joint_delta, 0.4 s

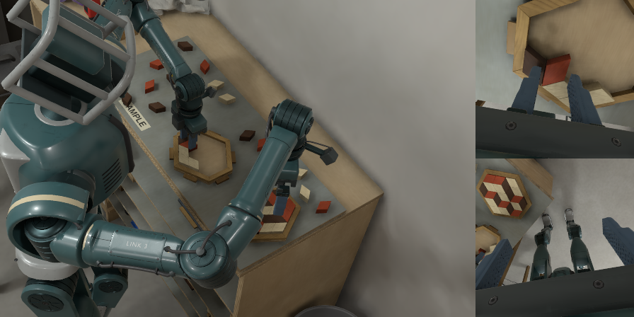R joints 104 19 -75 80 -80 111 -115, 476 -69 396, 0 0 -100, 0 -100 0, 110. L joints 20 83 -52 133 -118 73 -92, 269 327 61, 0 1 -100, 59 -81 -1, 34. Torso joints 503. Base. Camera 319 -927 1527, 5 63 -77, 100 3 8

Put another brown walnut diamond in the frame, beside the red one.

R500500500499500500499500 L601468478421562540497506 B500500500
